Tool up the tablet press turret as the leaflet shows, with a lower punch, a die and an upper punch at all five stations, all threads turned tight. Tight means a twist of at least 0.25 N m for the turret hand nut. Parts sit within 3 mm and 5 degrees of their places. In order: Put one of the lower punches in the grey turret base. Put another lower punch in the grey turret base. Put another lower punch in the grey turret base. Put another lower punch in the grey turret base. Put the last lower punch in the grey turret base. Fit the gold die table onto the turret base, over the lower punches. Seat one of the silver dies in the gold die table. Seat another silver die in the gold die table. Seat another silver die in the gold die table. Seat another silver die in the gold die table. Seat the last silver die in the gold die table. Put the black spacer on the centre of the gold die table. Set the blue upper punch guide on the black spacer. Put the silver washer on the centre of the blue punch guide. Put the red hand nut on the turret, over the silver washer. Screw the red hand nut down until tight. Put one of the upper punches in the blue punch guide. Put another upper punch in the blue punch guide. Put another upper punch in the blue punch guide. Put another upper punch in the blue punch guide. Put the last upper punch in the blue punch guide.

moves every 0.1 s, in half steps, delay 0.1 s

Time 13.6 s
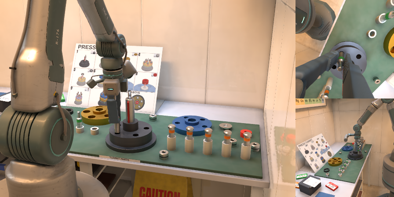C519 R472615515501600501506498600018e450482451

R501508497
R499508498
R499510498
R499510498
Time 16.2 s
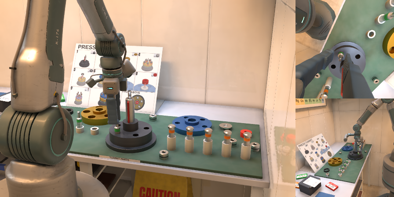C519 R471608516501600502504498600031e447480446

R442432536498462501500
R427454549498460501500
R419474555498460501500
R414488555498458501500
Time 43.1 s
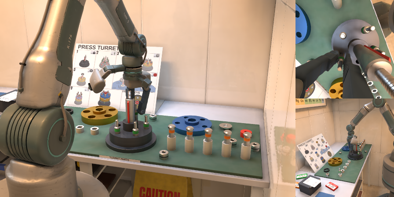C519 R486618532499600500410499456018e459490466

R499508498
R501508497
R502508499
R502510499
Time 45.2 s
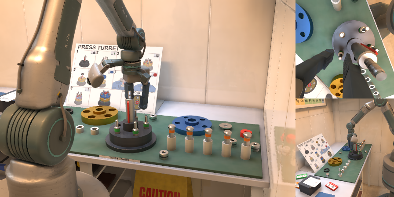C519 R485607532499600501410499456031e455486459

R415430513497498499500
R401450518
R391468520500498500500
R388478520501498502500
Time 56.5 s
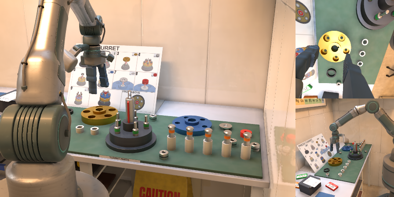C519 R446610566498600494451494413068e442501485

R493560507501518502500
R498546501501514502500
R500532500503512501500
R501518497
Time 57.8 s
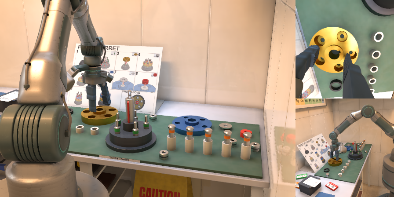C519 R445628568496600494441493419068e443509493

R503510501
R504500502500500500460
R504498502500500500460
R502498499500500500490
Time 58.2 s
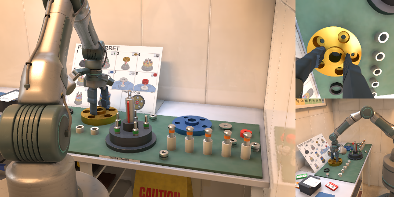C519 R446629568496600495441493419053e443510494

R502498499500500500490
R502498499500500500490
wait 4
R502490499
R502468499
R503436498500502500500
R503400498503508498500
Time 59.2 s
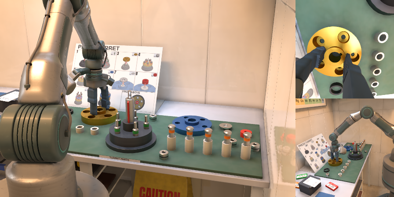C519 R446627568495600493441492419053e443508492

R501376494503510498500
R502372492503512498500
R507376488503512501500
R512380485503512501500
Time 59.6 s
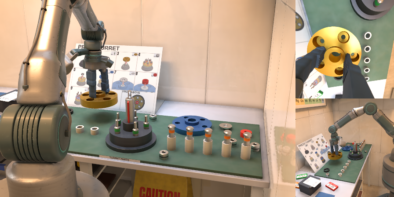C519 R446605567496600494435493424053e443499483

R514380481502512499500
R517380474502512499500
R523384466502512499500
R530390456502512499500
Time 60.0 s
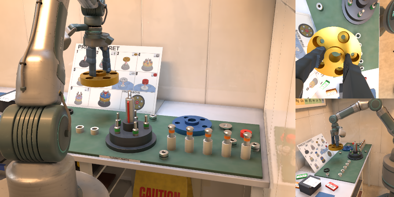C519 R449583563494600495429492430053e444492473

R537400444502512499500
R544418429502512499500
R554438418502512499500
R560460409501512497500
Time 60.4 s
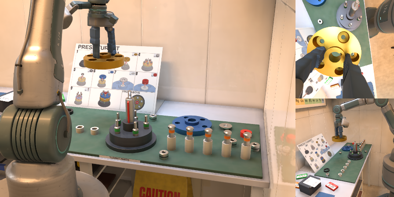C519 R456566551494600496423492436053e445484459

R562480406501512497500
R564498404501512497500
R562512406501512497500
R559528412501512497500
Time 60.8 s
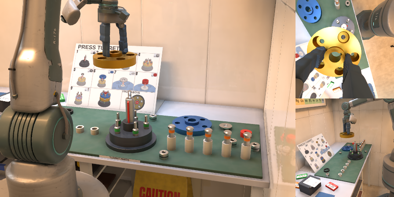C519 R469564533494600497418493443053e446479443

R551544422501512497500
R537560444499510498500
R521566467499508498500
R508564487499506498500
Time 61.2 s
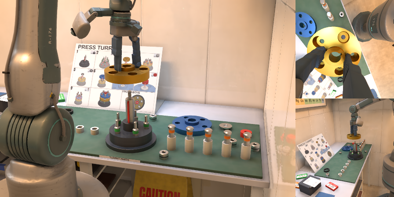C519 R478575519493600497414493450053e447478439

R503552493501504497500
R501536497
R499520498
R500504500
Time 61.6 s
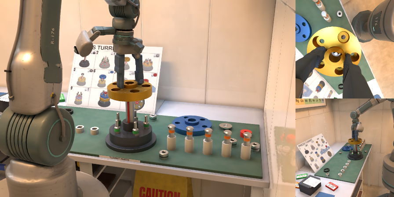C519 R478586518494600496413493452053e449479442

hold
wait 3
R499492498502500499500
R499496498
R499500498
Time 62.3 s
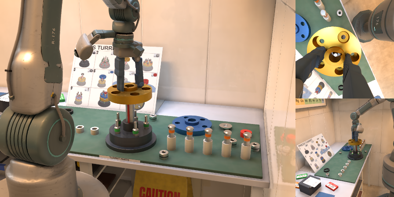C519 R478587518494600497413493452053e449479442

R499502498502500499500
R499502498
R501504497
R502504499
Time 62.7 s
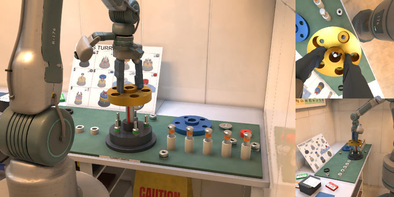C519 R478590518493600497413493452053e449479443

R500504500
R500502500
R499500498
hold
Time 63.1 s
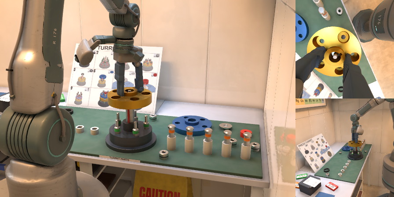C519 R478592518493600497413493452053e450480444

hold
R501490497
hold
R501498497
R501514497
R502532499
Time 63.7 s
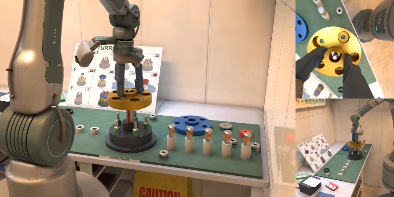C519 R478593518493600497413493452053e450480445

R500540500
R500542500
R501540497
R501536497
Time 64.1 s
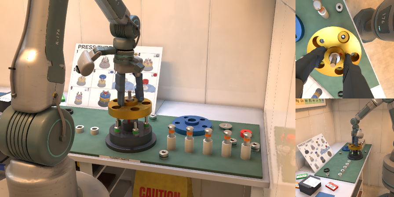C519 R478603518493600497413493452053e452482450

R502526499
R500514500
R501502497
R501494497
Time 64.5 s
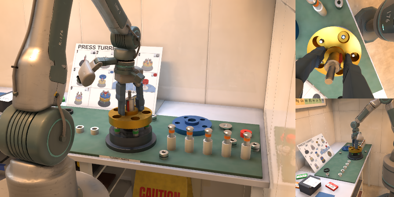C519 R478609518493600497413492452053e453483453

hold
hold
R499498498502500499513
R499496498
R498494497
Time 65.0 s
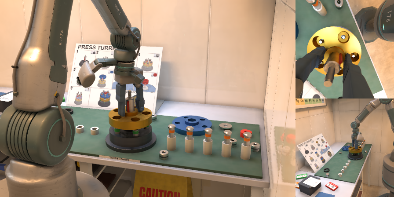C519 R478609518493600497413493452056e453483453

R497492495
R497484495
R498462497
R499438498
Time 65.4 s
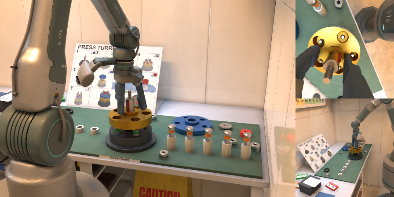C519 R478607518494600498413493452066e452482450

R499414498
R499398496
R501390494498502501500
R515402483498506501500
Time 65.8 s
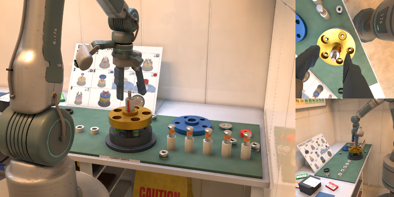C519 R477590518494600498413494452066e448479441

R544440458498512501500
R571476433498514501476
R582496421497514502500
R585498422498516501500
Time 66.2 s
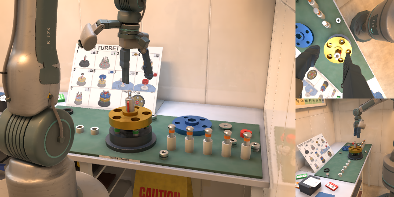C519 R487579509492600498409492459065e448477433

R582500421498516501500
R576510427498516501500
R561534440497514502500
R543562459496514501500
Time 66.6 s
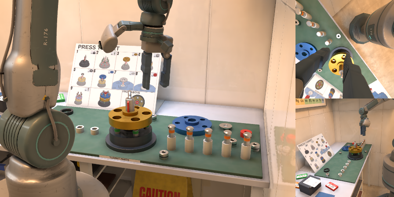C519 R503580494490599499405490469042e451477431

R520590479497514499500
R506606494497516499500
R499612498498516501500
R499606498500514500500
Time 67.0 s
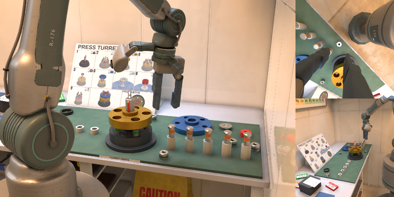C519 R507599490489599498403488479042e460480439

R499596498500514500500
R497582499500512500500
R499570498501510502500
R499554498501508502500
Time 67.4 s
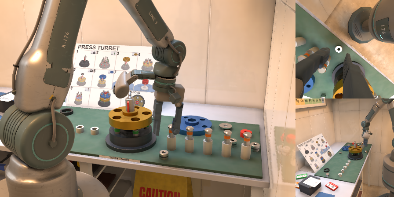C519 R507618490487599498402487488042e469485447

R499540498
R498524501502504499500
R497510499
hold
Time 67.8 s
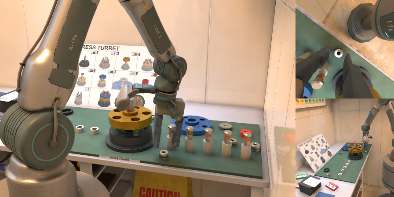C519 R507626490487599499401487492042e472487450

hold
hold
hold
R499506498
R497524499
